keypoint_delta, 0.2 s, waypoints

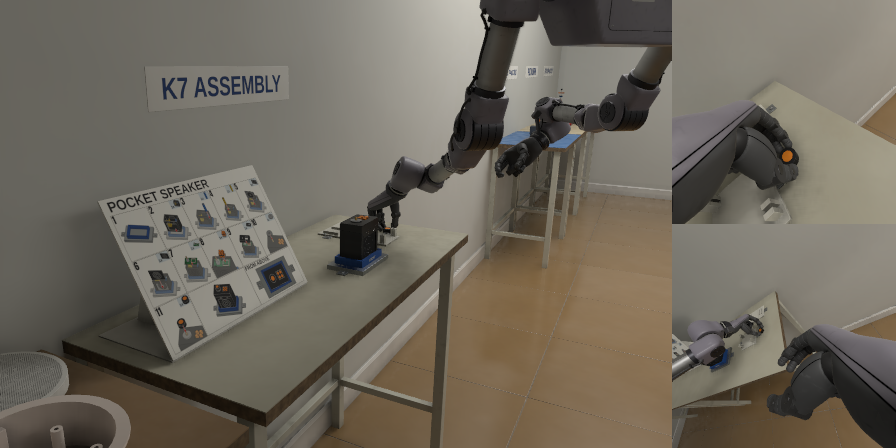R 520 297 1672, -43 41 -80, -66 46 59, 43, tips 15 18 124, 23 76 126, 5 76 125, -11 40 66, -27 37 59. L 157 474 1643, 12 98 13, 72 0 -69, 24, tips 15 -27 125, 22 -64 126, 5 -66 125, -11 -40 66, -27 -38 59. Base. Camera 491, 0 27 96, 100 0 0

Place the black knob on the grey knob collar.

R500499500503500497497504502t500500500i500500500m500500500r500500500l500500500 L501500500496501503502501496t500501500i500501500m500505500r500500500l500500500 B500500500
